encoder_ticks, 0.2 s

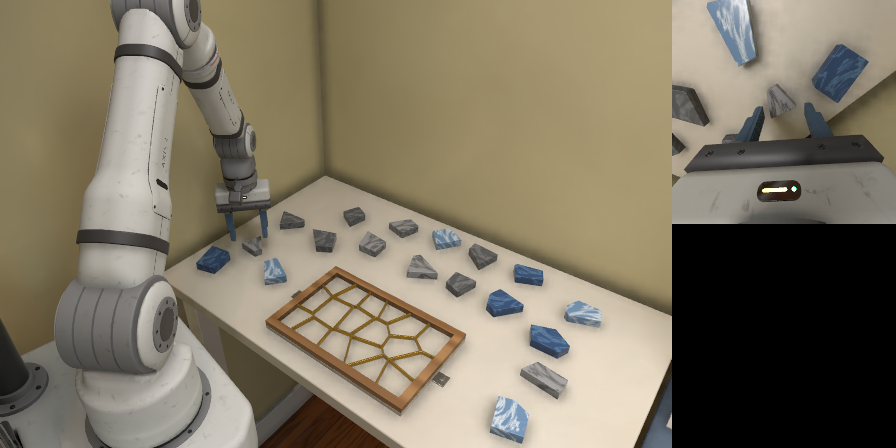R joints -44 38 111 0 31 -14, 423 345 44, 0 0 -100, -85 53 0, 58. Torso joints 556. Camera -22 -525 729, 51 64 -57, 77 -64 -3
1551,2486,3307,2042,2398,1888,58,556

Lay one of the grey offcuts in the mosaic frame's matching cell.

1553,2493,3309,2043,2390,1886,58,556
